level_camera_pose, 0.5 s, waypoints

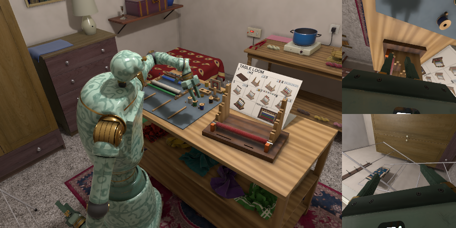R -635 1100 848, -74 -40 54, -8 85 53, 110. L 98 801 1344, 34 89 -30, 65 0 76, 32. Base. Camera 1767, -4 56 83, 100 7 0
R341775462426460554492585553110 L524700586534589470565500576032 B500500500

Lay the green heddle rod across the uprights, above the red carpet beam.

L498705629538586466567500574032
